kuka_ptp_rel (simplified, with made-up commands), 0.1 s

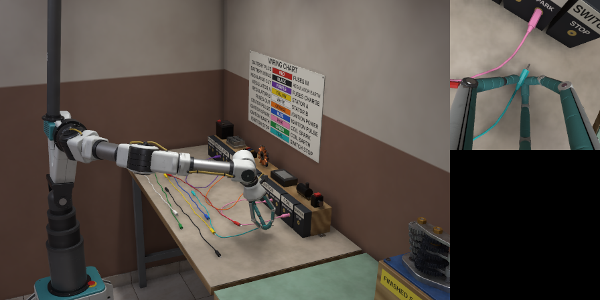R joints 116 71 -125 52 -70 62 -106, 643 -671 42, 32 -5 -94, -12 -99 1, 4, tips 0 -18 198, 5 1 200, -2 2 199. Torso joints 264. Base. Camera -323 -2151 997, 44 83 -34, 88 -47 0

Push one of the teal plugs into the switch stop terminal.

PTP_REL {A1 -0.71, A2 -0.08, A3 0.21, A4 -0.12, A5 0.21, A6 -0.46, A7 -0.10}
GRIP(25.9)
